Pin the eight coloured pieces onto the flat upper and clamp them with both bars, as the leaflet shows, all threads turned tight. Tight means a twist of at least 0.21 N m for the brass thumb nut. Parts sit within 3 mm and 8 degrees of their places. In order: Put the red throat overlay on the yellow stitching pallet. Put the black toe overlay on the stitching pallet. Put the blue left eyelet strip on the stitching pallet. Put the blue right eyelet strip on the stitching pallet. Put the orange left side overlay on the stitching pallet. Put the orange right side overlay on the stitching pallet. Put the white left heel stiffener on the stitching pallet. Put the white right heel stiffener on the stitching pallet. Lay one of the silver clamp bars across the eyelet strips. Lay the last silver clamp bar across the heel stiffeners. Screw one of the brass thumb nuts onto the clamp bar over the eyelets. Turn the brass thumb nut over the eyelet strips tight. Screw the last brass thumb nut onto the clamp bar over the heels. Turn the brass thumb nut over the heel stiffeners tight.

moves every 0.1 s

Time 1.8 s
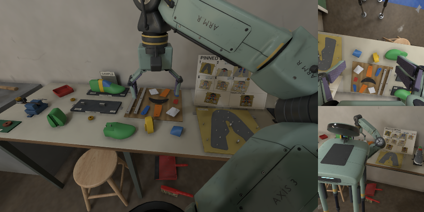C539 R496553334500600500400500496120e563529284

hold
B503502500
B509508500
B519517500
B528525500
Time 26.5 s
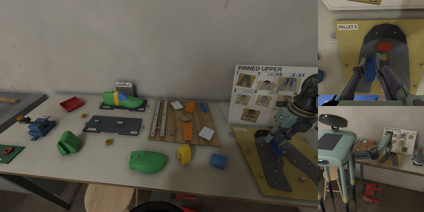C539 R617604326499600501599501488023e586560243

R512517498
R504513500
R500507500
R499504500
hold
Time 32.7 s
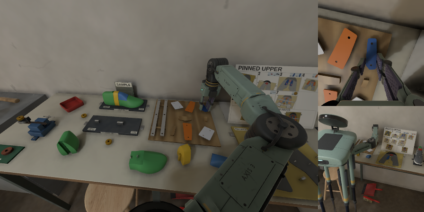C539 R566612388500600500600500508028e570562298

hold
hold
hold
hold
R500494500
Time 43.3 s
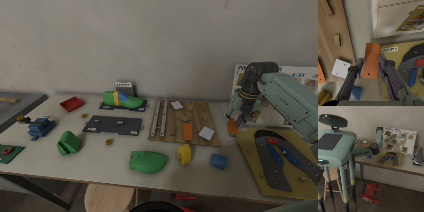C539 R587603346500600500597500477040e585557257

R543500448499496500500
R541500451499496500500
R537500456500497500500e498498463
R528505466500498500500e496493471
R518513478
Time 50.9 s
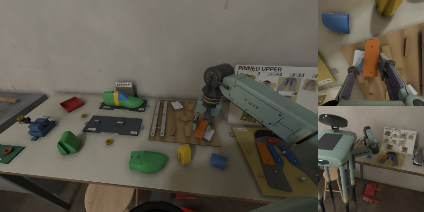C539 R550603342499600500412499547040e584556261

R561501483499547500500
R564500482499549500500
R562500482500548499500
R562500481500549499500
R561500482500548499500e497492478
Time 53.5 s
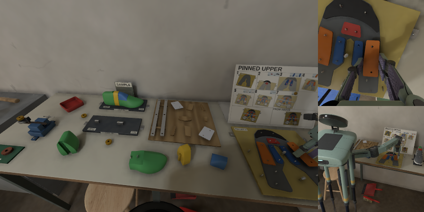C539 R642610315500600500599500513040e585555245

R500505499
R500507499500501500500
R500506499
hold
hold
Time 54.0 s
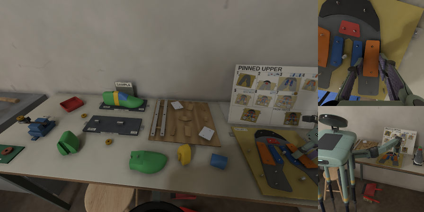C539 R642612314500600500599500512040e585556244

R500502500500500500527
hold
hold
hold
hold
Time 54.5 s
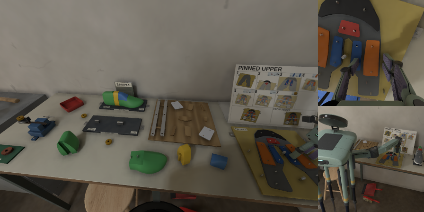C539 R642612314500600500599500512067e585557244

R500500500
R500498500
R500489500
R496479502500501500500
R482476507500504500500
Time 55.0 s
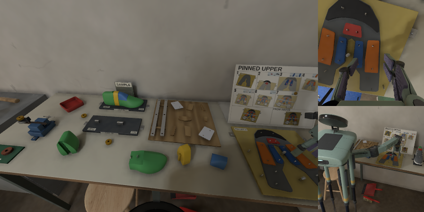C539 R641607315500600500599500511068e585555245

R466481512500508500500
R452490516500512500500
R442496520500515500500
R438500522500516501500
R438501521500517501500e499497499
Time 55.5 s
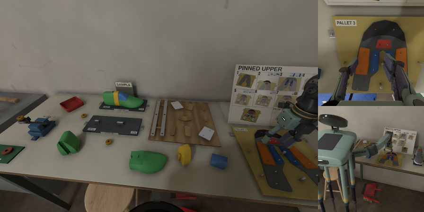C539 R614603325501600500599499487068e582547240

R438500521500516501500e500499503
R437500522500516501500e502504508
R437499523500516501500e503506514
R438500522500516501500
R440501521500516501500e499497521
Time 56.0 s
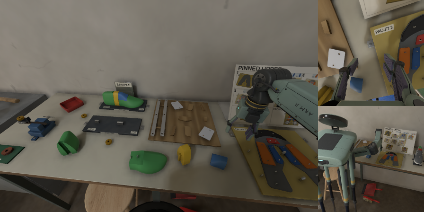C539 R581603336501600500591499459068e582547245

R442500520500515501500e501504524
R447500519500514501500e500504525
R457501515500512501500
R469506511500508501500
R479511507500505501500
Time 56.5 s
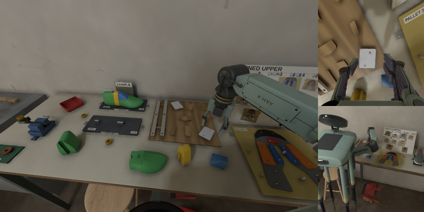C539 R558604344500600499581499441068e581546256

R490513504
R497510501501501500500
R500506500
hold
hold
hold
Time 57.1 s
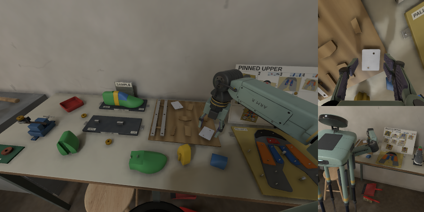C539 R557608345500600500580500440068e582548257

R500505500
R500510501
R499511501
R500508500
R500504500
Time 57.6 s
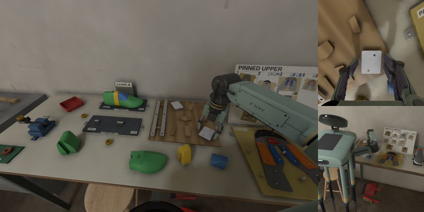C539 R557612345500600500580500440068e582549258

hold
hold
R500500500500500500471
hold
hold
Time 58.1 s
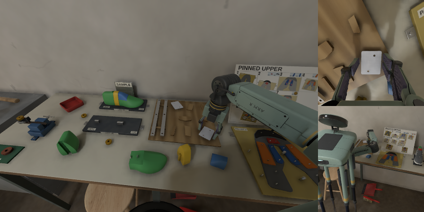C539 R557612345500600500580500440058e582549258

hold
hold
hold
hold
hold
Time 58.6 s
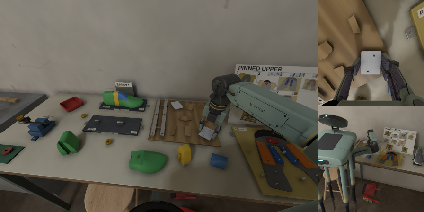C539 R557612345500600500580500440052e582549258

hold
Re504512502
Re507525504
Re508532504
Re506531506
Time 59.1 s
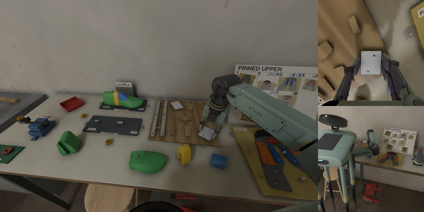C539 R557612345500600500580500440052e585558259

R500499500e504529508
R500491499e501511505
R502481498e498490500
R511476488500497500500e497473484
R525480475500494500500e499477466
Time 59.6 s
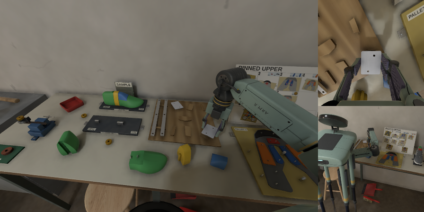C539 R560605341500600500582500442052e585560258

R538487462500492500500e501490453
R544495455499491501500e503510450
R546500451499490501500e502521450
R548501450499489500500
R548500450499489499500
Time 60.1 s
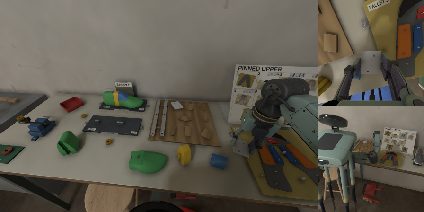C539 R583603317499600500591501458052e585563232

R547500452499489499500
R543500456500490499500
R537501461500492500500
R528507471499494500500
R518516482499496500500e498517490
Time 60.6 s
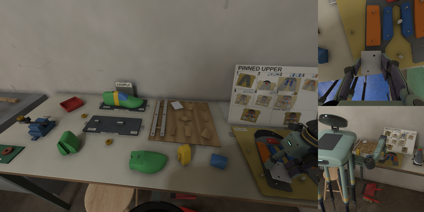C539 R602605297499600500596501472052e581568213

R508517493499498499500e501521498
R503513498e501519499
R500507500e501511501
R500503500e501506502
R500502500e500504499
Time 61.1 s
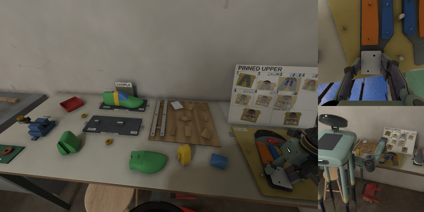C539 R604610296500600500596500473052e581576213

Re500500500
hold
hold
hold
R500502500
R500505500
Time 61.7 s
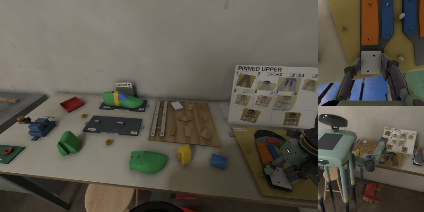C539 R604610296500600500596500473052e581576213

R500506500
R500505500
R500504500501500500500
R500504500
hold
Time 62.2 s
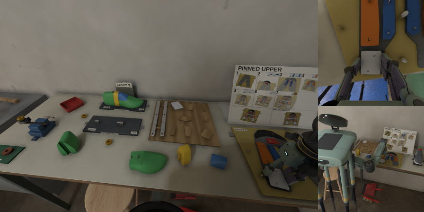C539 R604613296500600500596500473052e581578212

hold
R500501500500500500514
hold
hold
hold
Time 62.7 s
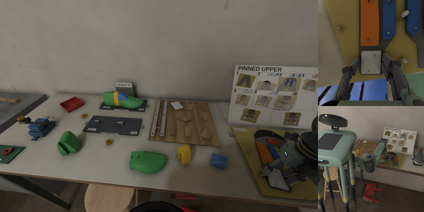C539 R604613296500600500596500473063e581578212

hold
hold
R500498500
R499488501
R497478504500499500500e501479505
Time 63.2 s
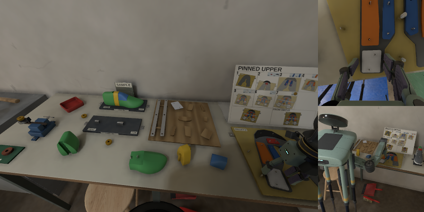C539 R603610296500600500596500473066e581577212

R488475516500497500500e500458509
R477480530500494500500e499447516
R466488543500492500500e502455530
R460496552500491500500e507475542
R458500554500490501500
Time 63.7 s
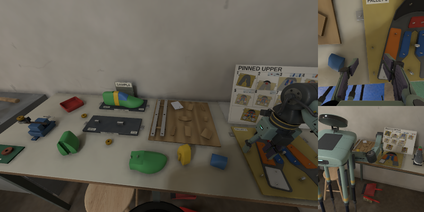C539 R588603316500600500599500485066e582557224

R457500555500489501500
R457500555501489500500
R458500555501490500500
R458500555501490500500
R458500554501490500500
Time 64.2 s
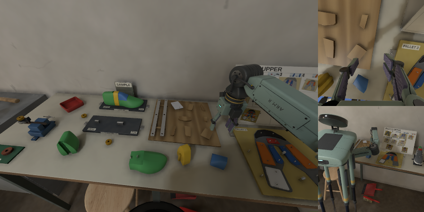C539 R566603345500600500600500504066e584554254

R458500554501490500500
R458500554501490500500
R457500555501490500500
R458500554500490500500
R458500554501490500500
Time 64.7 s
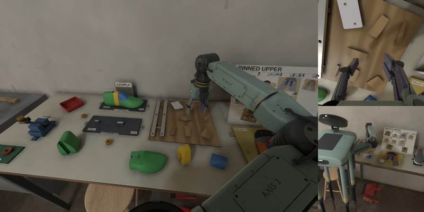C539 R544603374500600499597501522066e575553286

R459500553501490500500
R464500547501491500500
R469501541501492500500
R478506530501494500500
R486511520501496500500
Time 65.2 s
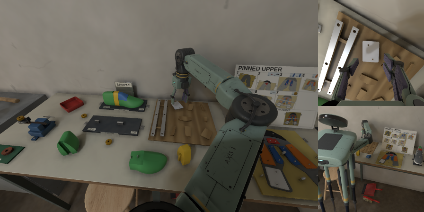C539 R527604395499600499593501536066e558555309

R494512510
R499510504
R501506500
hold
hold
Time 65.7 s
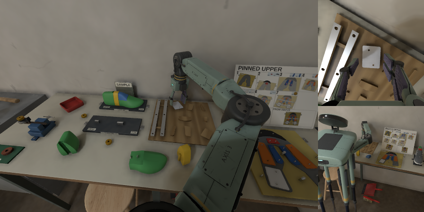C539 R527608396500600500593500537066e557557312

hold
R500505500
R501511500
R501512499
R501509499
R500504500
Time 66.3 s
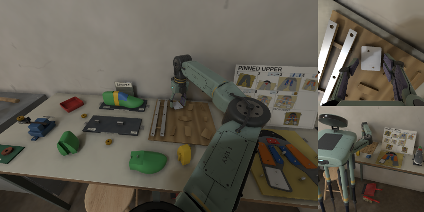C539 R527612396500600500593500537066e558559311

hold
hold
hold
R500500500500500500473
hold
hold
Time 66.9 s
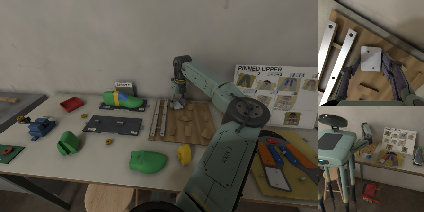C539 R527612396500600500593500537057e558559311

hold
hold
hold
hold
hold
